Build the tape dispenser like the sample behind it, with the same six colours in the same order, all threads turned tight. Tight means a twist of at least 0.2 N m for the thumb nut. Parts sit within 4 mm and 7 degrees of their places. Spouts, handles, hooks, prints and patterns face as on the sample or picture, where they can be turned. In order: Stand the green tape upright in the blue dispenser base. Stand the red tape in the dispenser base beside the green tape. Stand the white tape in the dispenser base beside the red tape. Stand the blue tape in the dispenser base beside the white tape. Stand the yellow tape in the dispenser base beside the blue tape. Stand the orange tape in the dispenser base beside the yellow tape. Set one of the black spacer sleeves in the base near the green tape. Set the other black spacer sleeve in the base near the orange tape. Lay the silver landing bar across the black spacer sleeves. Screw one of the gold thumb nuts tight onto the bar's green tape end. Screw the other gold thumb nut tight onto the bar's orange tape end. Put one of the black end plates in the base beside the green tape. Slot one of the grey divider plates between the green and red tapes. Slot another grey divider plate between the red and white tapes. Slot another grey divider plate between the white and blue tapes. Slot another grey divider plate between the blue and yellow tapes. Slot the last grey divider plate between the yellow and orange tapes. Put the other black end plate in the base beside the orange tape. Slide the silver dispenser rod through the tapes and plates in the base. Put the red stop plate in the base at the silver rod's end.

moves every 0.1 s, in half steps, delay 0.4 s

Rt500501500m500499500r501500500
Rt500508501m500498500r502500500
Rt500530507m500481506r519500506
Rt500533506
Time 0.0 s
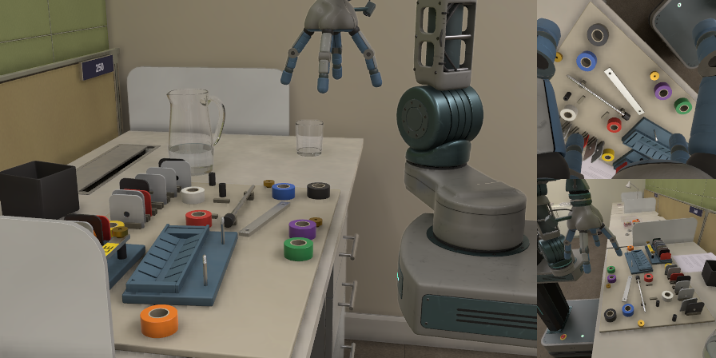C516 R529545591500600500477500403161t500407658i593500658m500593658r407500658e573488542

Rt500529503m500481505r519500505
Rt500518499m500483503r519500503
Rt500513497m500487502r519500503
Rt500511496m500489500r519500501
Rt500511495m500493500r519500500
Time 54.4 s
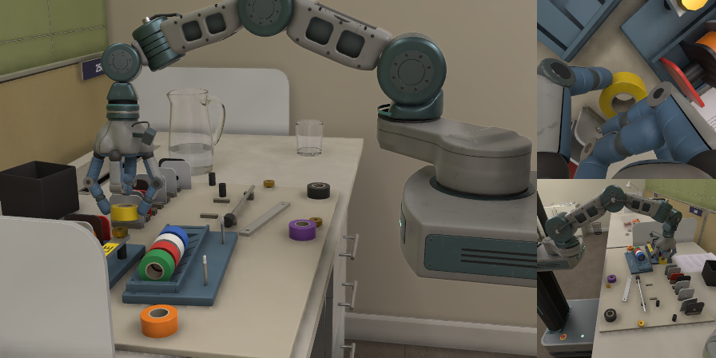C516 R432596542498598480400499509047t500467657i482500623m500533658r522500594e500507549

R560496472462500503500
R553496477468500501500
R536498482476500500500
R524498490485500500500
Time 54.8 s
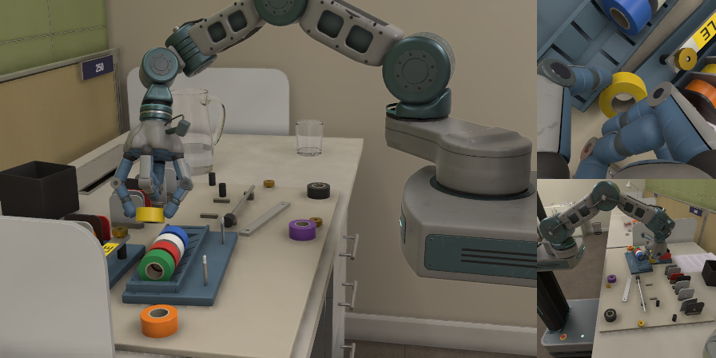C516 R446595535496588453400500508047t500467657i482500623m500533658r522500594e507504558

R511498495492500501500
hold
hold
hold
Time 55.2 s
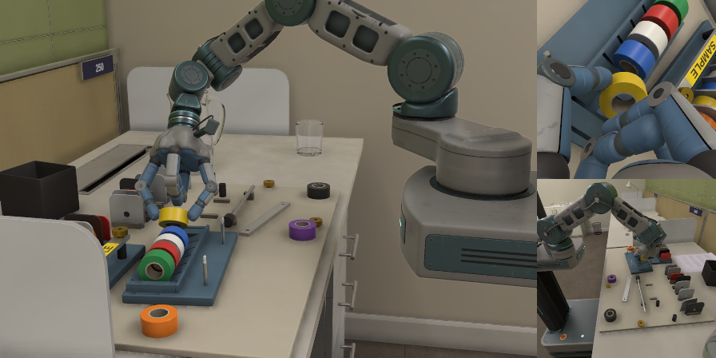C516 R456594529494576435400500509047t500467657i482500623m500533658r522500594e511505565

R502516499
R502532499e495526504
R499532498
R501522502
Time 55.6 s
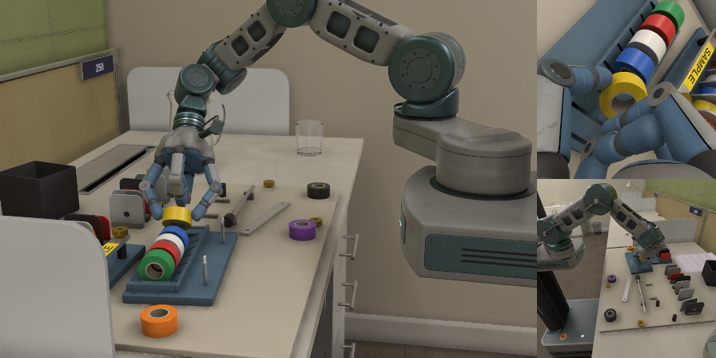C516 R457594528494573432400500509047t500467657i482500623m500533658r522500594e512505566

R501510508500500500500
R501504517
R501504522
R502506521
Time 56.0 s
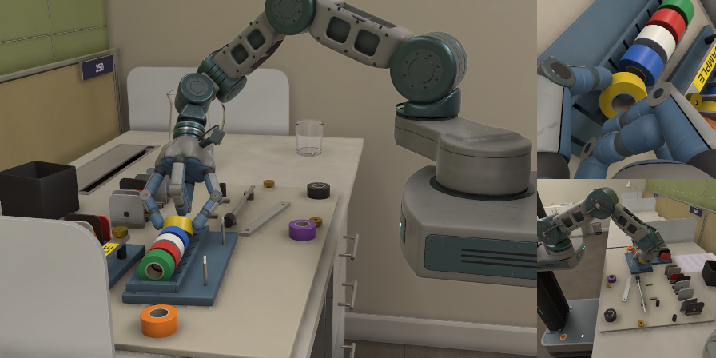C516 R457599528494573432400500508047t500467657i482500623m500533658r522500594e511509566

R502508519t500501500m500500499
R501510517t500502501
R500508511
Rt500504500m500498500
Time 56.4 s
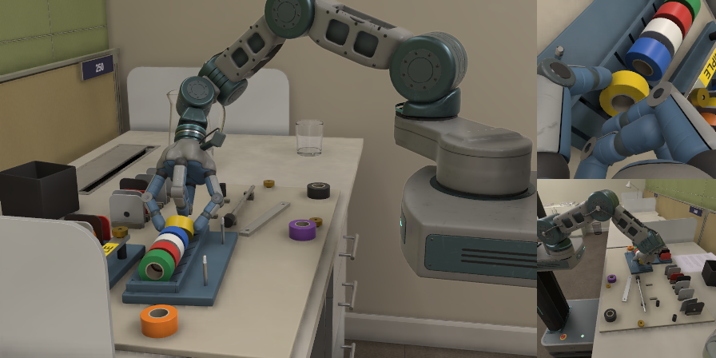C516 R458600531494573432400500508047t500467657i482500623m500533658r522500594e511511568

Rt500505498m500496500
Rt500505497m500495500
R498498501
R500492500
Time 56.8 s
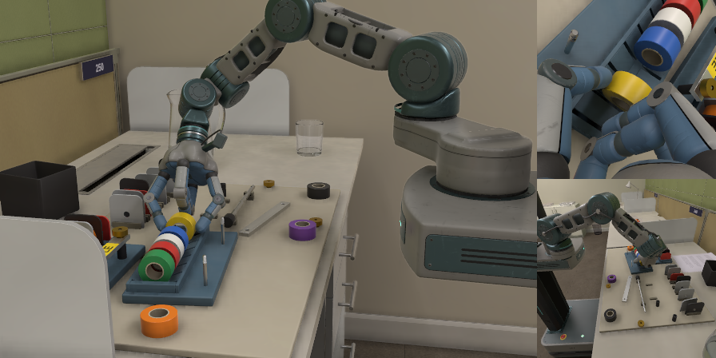C516 R458602534494573432400500508049t500466659i482500623m500534657r522500594e511512570

R499484498t500499500m500496498
R498484481t500498501m500494497
R497488464500498500500t500498502m500493496
R498496455m500493496
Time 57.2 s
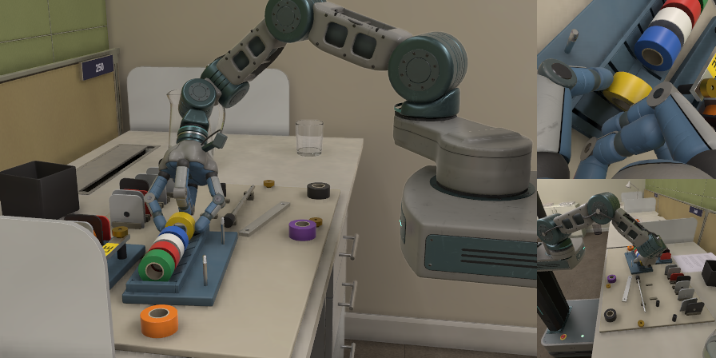C516 R458601534494573432400500509048t500468657i482500623m500535658r522500594e511512570

R498504460t500503500
R498512475t500507498m500496499
R498518490
R499514498
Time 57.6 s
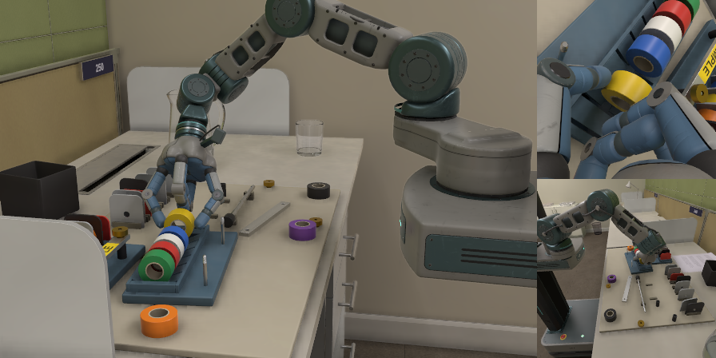C516 R458599531494573432400500508049t500465658i482500623m500532657r522500594e511509568

hold
Rt500502499m500500502
Rt500503498
Rt500493499m500508501
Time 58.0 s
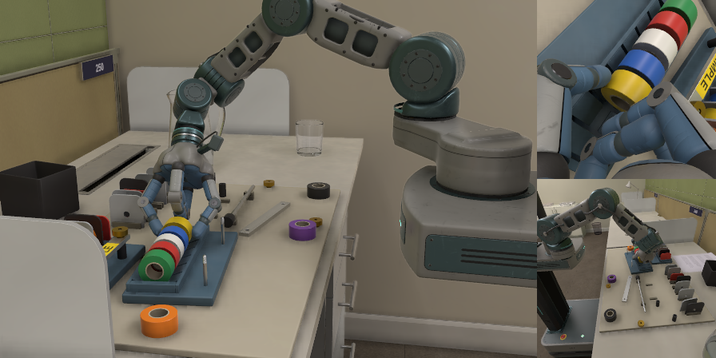C516 R457601525495573432400500508048t500466659i482500623m500532656r522500594e510509565

Rt500487499m500508498
Rt500486500
Rt500497501m500502499
Rt500505500m500499500
